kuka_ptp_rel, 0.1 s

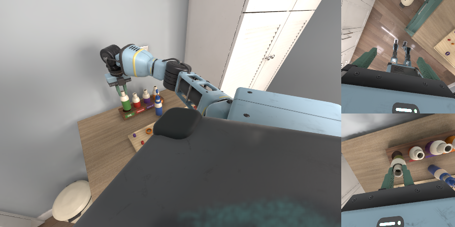R joints 100 44 -75 56 -104 93 36, 617 -440 1057, 12 -5 -99, -41 -91 0, 23. L joints 125 32 -68 110 120 -113 87, 341 132 1274, 0 0 -100, 0 -100 0, 110. Torso joints 490. Base. Head -60 42. Camera 92 -72 1420, 37 -64 -67, -87 -50 0

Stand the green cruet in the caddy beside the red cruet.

R: PTP_REL {A1 0.29, A2 -1.05, A3 -0.18, A4 -1.82, A5 -0.32, A6 -0.18, A7 -0.75}
R: GRIP(0.3)
